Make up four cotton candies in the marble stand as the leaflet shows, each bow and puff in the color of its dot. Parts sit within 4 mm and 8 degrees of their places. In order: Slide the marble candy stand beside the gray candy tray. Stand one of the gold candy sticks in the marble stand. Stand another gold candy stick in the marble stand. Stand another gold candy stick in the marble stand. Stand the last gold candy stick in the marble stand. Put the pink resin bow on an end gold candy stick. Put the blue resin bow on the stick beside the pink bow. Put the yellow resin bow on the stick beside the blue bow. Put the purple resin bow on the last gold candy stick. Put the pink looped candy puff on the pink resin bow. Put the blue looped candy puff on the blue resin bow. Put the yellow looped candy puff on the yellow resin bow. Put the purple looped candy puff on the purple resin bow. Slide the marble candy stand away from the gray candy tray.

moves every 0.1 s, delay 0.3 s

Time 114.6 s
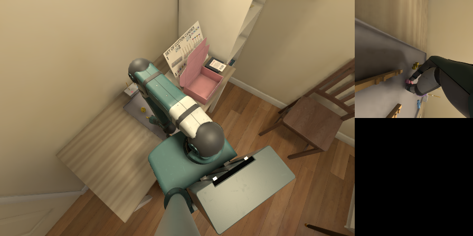C566 R466731356508576564401500513003t515533625i516557627m507544574e467606348 E470566

Ri501492498m500500497
Rm500500497
Rm500500497
hold
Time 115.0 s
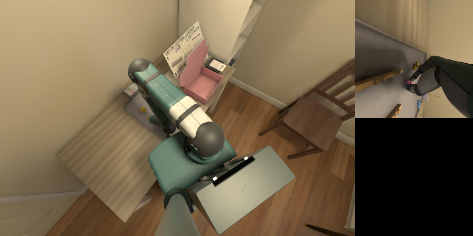C566 R465731356508576564401500513002t515533624i517556626m507544571e467606347 E470566

Rm500500497
hold
R500499500
R500493500m500500498
R499487501
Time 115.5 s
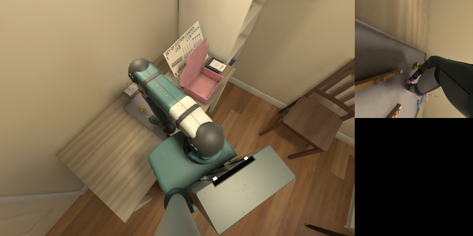C566 R465731356508576564401500513002t515533625i516556626m507544567e467606347 E470566

R494482506499500500500
R486479513
R474478524499499499500
R465477532499499499500
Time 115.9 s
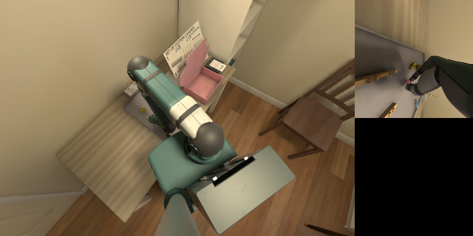C566 R465727356508577564401500513002t515533625i516556626m507544565e467603347 E470566

R460477537499499500500
R459478538
R459478539500499500500
R459478538
